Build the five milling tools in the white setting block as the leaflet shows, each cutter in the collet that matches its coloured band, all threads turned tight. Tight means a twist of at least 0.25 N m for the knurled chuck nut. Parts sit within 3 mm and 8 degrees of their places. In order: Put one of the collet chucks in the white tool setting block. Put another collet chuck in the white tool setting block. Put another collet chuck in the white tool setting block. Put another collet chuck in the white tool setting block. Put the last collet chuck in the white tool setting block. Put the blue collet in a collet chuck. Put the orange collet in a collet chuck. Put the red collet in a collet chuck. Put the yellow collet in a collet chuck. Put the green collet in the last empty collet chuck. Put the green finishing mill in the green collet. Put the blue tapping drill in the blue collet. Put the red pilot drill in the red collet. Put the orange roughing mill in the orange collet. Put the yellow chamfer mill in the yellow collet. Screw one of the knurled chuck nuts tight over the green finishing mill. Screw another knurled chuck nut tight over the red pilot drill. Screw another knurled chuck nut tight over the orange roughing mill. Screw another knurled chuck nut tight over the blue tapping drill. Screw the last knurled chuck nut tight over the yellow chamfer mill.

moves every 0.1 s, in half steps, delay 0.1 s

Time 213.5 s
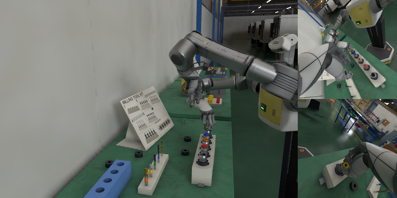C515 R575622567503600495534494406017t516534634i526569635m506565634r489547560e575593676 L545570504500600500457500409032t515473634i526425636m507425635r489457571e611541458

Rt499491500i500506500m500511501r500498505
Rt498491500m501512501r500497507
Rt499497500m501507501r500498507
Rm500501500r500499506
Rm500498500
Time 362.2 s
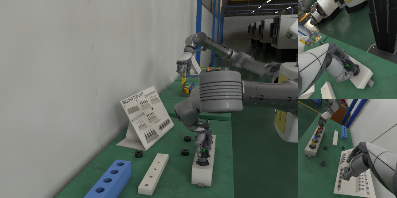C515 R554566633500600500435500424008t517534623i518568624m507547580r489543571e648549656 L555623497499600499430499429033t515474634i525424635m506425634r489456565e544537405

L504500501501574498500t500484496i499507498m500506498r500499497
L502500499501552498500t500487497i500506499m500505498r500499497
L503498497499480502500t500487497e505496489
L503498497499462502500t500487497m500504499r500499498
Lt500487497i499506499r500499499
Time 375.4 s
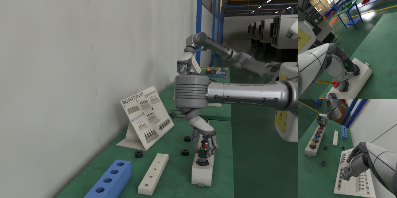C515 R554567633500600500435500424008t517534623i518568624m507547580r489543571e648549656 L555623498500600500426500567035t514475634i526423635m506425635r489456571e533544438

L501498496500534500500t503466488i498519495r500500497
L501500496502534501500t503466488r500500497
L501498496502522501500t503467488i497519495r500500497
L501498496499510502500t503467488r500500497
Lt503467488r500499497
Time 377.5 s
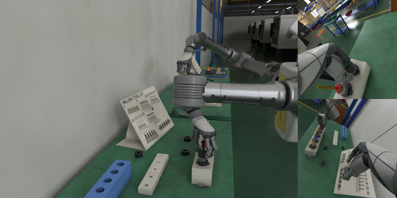C515 R554567633500600500435500424008t517534623i518568624m507547580r489543571e649549656 L555623498500600500444500583047t513481634i526418636m506418635r489457569e532544442

Lr500500501
hold
L501494498
L501476496e502482501
L503452497e504464499
L502436499e506456500
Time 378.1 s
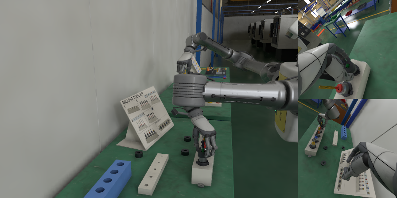C515 R554567633500600500435500424008t517534623i518568624m507547580r489543571e649549656 L555620498500600500444500583045t514480634i526419636m506419635r489457571e533540441

L501428498t500502500i500498500m500498500e508454494
L501428498500490500500t500503500i500497500m500497500e509456490
L498430501500478500500t500502500i500498500m500498500e510458486
L488438507501468498500t499504500i500496500m500496500e509466488
L480446513501464498500e508472494
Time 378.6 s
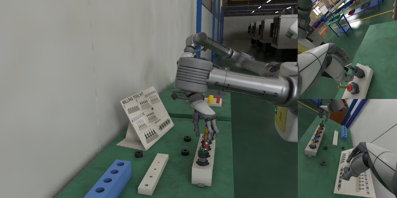C515 R554567633500600500435500424008t517534623i518568624m507547580r489543571e649549656 L554602498499600500436499577050t513482634i526416636m506416635r489457571e535528438

L467458523500462500500
L459472531500460500500
L454488535500460500500
L453500537500460500500
L452508535500462500500e495510526
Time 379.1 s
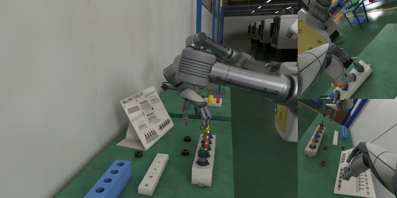C515 R554567633500600500435500424008t517534623i518568624m507547580r489543571e649548656 L544594506500600500413500549056t513485634i526413636m507413635r489457571e536527440

L454514534499462502500
L454516534501460502500
L454516534501460502500
L454518534502462501500
L454520535502462501500e495520528
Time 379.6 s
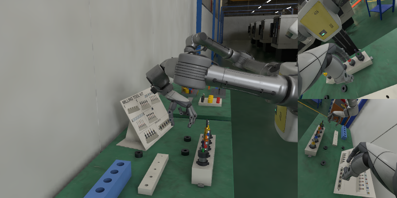C515 R554567633500600500435500424008t517534623i518568624m507547580r489543571e649549656 L531598517500600499401501515056t513485634i526413636m507413635r489457571e534531446

L456520536501460502500
L456518534501460502500
L456516534501462502500
L454518534501462502500
L454518535501460502500e498516531
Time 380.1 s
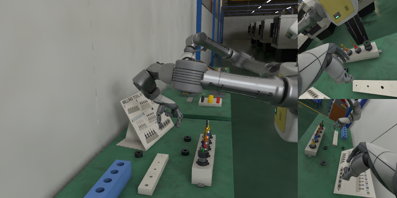C515 R554567633500600500435500424008t517534623i518568624m507547580r489543571e649549656 L519603527501600500402500479056t513485634i526413636m507413635r489457571e533536452

L454518535501460502500e497516536
L454516535501462502500e499518535
L456518534501462502500e497524534
L456518534501460502500e499520535
L454518534501460502500
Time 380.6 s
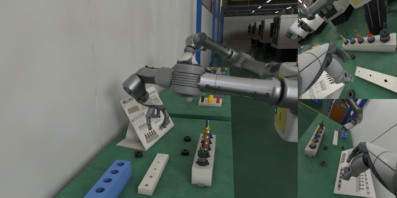C515 R554567633500600500435500424008t517534623i518568624m507547580r489543571e649549656 L506608537501600499416500446056t513485634i526413636m506413635r489457571e533539459

L456520534501460502500
L458524533499462502500
L461530531499462502500
L461534529501460502500
L464540526501460502500e502526532
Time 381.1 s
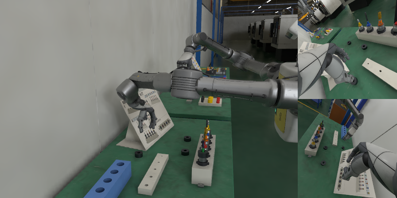C515 R554567633500600500435500424008t517534623i518568624m507547580r489543571e649549656 L494615546501600499441500419056t513485634i526413636m506413635r489457571e534545467

L469546523501460502500e503524528
L474552520501460502500e503526521
L481556516501462502500
L484558512501462502500
L490560508501460502500
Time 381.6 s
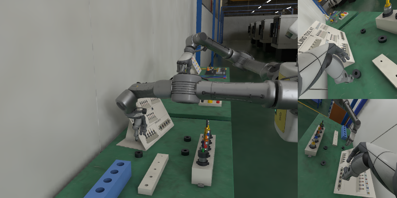C515 R554567633500600500435500424008t517534623i518568624m507547580r489543571e649548656 L486628553501600499473500404056t513485634i526413636m506413635r489457571e534551470

L495562505501460502500
L498560501501462502500e502510509
L502552501501470502500
L504540499499478502500
L504522499
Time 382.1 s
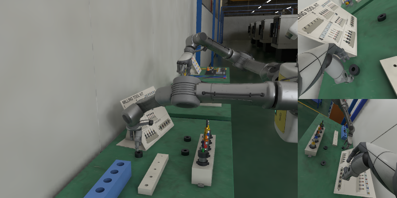C515 R554567633500600500435500424008t517534623i518568624m507547580r489543571e649549656 L484643554500600500506500400056t513485634i526413636m506413635r489457571e534552471

hold
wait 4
L502496499
hold
hold
hold
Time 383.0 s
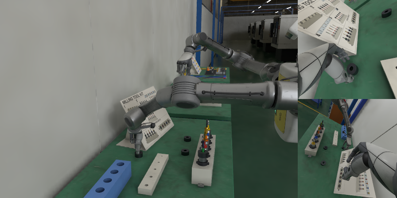C515 R554567633500600500435500424008t517534623i518568624m507547580r489543571e649549656 L484645554500600499508499400056t513485634i526413636m506413635r489457571e534552472

L505510497
L505522495
L505526495
L503522495
L503512497
hold
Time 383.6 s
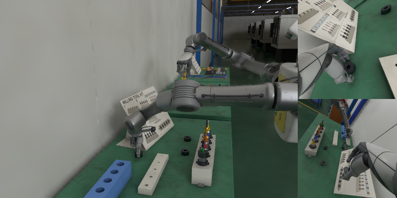C515 R554567633500600500435500424008t517534623i518568624m507547580r489543571e648549656 L484651554500600499508499400056t513485634i526413636m506413635r489457571e535557472

hold
Lt500497500i500502500m500502500
Lt501494500i500505500m500505500
Lt501491500i500509500m500509500
Lt502489500i500510500m500510500
Lt499500500i500501500m500501500
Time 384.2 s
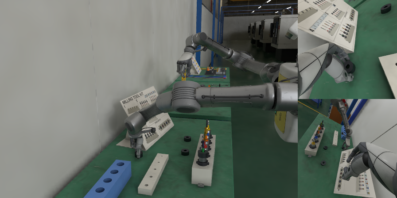C515 R554567633500600500435500424008t517534623i518568624m507547580r489543571e649549656 L484651554500600499508499400043t514479634i526420636m506420635r489457571e535557472

Lt500496499i500501499m500500499r500500499
Lt500489498i499504499m500503498r500500497
Lt502478495i499512498m500512497
Lt501480495r500500497
Lt501481495i499512498r500500497
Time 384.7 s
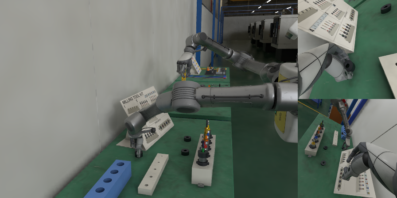C515 R554567633500600500435500424008t517534623i518568624m507547580r489543571e649549656 L484651554500600499508499400035t515474634i526423635m507423635r489456568e535557472

L503496497t501480495r500500497
L503484497t501480495r500500497
L505468495500504500500t501480494r500499497
L522446487500512500500t501480494r500499497e495466480
L541430478502522501500t501480494r500499497e495444464
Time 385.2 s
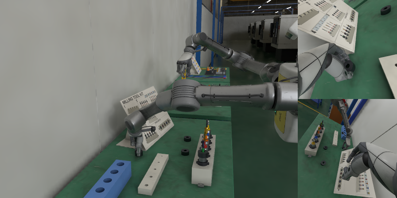C515 R554567633500600500435500424008t517534623i518568624m507547580r489543571e649548656 L485647554500600499506499400034t515474634i526424635m507423635r489456564e534552469

L560424468502528501500t501480495r500499498
L576428462501530498500t501480495
L583432458499532498500t501480495r500498499
L586438456499534498500t501480495e504452443
L588440455501534498500t501480495e506456446
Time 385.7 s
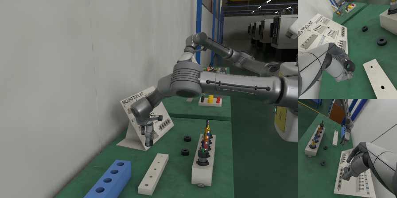C515 R554567633500600500435500424008t517534623i518568624m507547580r489543571e649548656 L502629545499600500480500402034t515474634i526424636m507423635r489454561e534534453

L588442457501532498500t501480495e509458449
L588442455499532498500t501480495e511464451
L588442455499534498500t501480495e513468452
L588442455501534498500t501480495e512472454
L586442454501532498500t501480495e513472456
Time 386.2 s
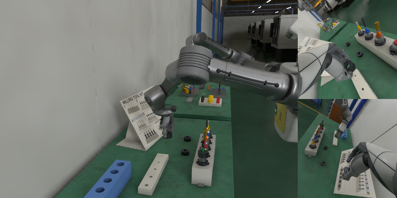C515 R554567633500600500435500424008t517534623i518568624m507547580r489543571e649549656 L525614534499600500452500412034t515474634i526424636m507423635r489453560e537522439

L586442454499532498500t501480495e516470461
L588442455499534498500t501480495e516476463
L590446455499534498500t501480495e515480465
L588448455499532498500t501480495e517478467
L579460457499528498500t501480495e515482475
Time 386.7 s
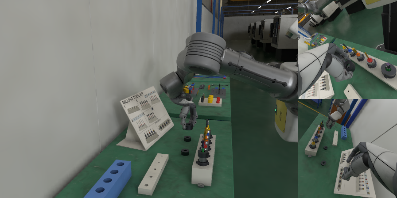C515 R554567633500600500435500424008t517534623i518568624m507547580r489543571e649549656 L547600522499600500429499430034t515474634i526424636m507423635r489453560e543513428

L569476464499524498500t501480495e509490482
L548502475501518498500t501480495e500504494
L524522486501510498500t501480495
L510532492499504498500t501480495
L505532497t501480495
